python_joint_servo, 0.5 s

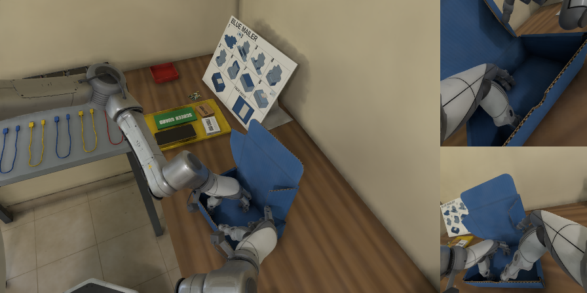R joints 20 48 -39 123 26 -42 95, 603 -122 142, 14 81 -57, 99 -16 0, 75, tips 9 -10 133, 16 115 133, 7 47 81, -11 43 71. L joints 65 32 -91 103 25 -64 86, 619 -22 17, 1 0 -100, -95 31 -1, 76, tips 11 -3 133, 26 -98 135, 7 -92 134, -11 -44 70. Torso joints 713. Base. Camera 372 -407 795, 34 59 -74, 86 -50 -1
right.servo_j([0.352, 0.834, -0.674, 2.145, 0.450, -0.727, 1.653])
right.gripper.move(0.075)
right.move_thumb(0.009, -0.010, 0.133)
right.move_index(0.016, 0.115, 0.133)
right.move_middle(0.007, 0.047, 0.081)
right.move_ring(-0.011, 0.043, 0.071)
left.servo_j([1.129, 0.558, -1.581, 1.794, 0.440, -1.109, 1.506])
left.gripper.move(0.076)
left.move_thumb(0.011, -0.003, 0.133)
left.move_index(0.026, -0.098, 0.135)
left.move_middle(0.007, -0.092, 0.134)
left.move_ring(-0.011, -0.044, 0.070)
torso.move(0.713)
base.move(0.000, 0.000, 0.000)

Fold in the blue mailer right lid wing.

right.servo_j([0.482, 0.984, -0.767, 2.206, 0.614, -0.780, 1.535])
right.gripper.move(0.054)
right.move_thumb(0.011, 0.004, 0.134)
right.move_index(0.016, 0.099, 0.136)
right.move_middle(0.006, 0.047, 0.081)
right.move_ring(-0.011, 0.043, 0.072)
left.servo_j([1.106, 0.548, -1.592, 1.770, 0.410, -1.096, 1.517])
left.gripper.move(0.102)
left.move_thumb(0.009, 0.010, 0.133)
left.move_index(0.026, -0.110, 0.135)
left.move_middle(0.007, -0.112, 0.135)
left.move_ring(-0.011, -0.044, 0.071)
torso.move(0.712)
